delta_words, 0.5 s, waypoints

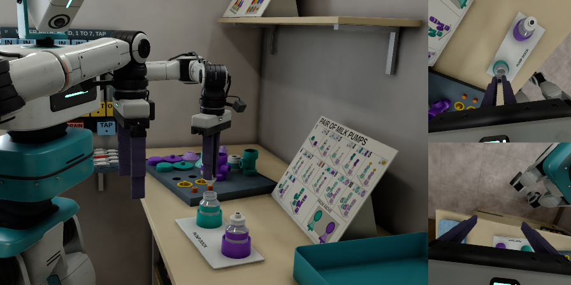R -155 302 860, 0 100 0, -35 0 94, 128. L 2 382 1159, -1 100 1, -49 1 -87, 15. Base. Camera 529, 1 25 97, 100 -3 0

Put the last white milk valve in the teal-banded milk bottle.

R right 0 L right 2 down 8 near 8 tipnear 1 ccw 2 close 5 B500500500
